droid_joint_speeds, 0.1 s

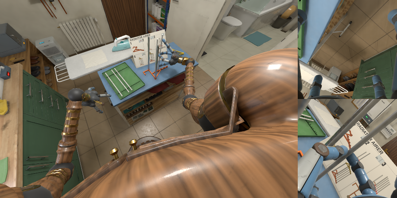R joints 48 29 -14 67 95 -79 5, 800 -471 220, 73 69 -1, 69 -73 0, 2, tips 0 -12 177, 142 0 161, 0 10 177, -136 1 166. L joints 69 29 -88 119 23 -95 29, 641 210 100, 38 -7 -92, -92 2 -38, 195, tips 0 110 179, 110 0 179, 0 -110 179, -110 0 179. Torso joints 488. Base. Camera 96 -28 854, 43 -20 -88, -42 -91 0

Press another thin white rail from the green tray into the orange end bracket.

[-0.02, 0.00, 0.01, -0.07, 0.01, 0.01, -0.06, 1.00, 0.000, 0.000, 0.000, 0.000, 0.000, 0.000, 0.000, 0.000, 0.000, 0.000, 0.000, 0.000, 0.00, 0.00, 0.00, 0.00, 0.00, 0.00, 0.00, 0.00, 0.000, 0.000, 0.000, 0.000, 0.000, 0.000, 0.000, 0.000, 0.000, 0.000, 0.000, 0.000, 0.000, 0.000, 0.000, 0.00]
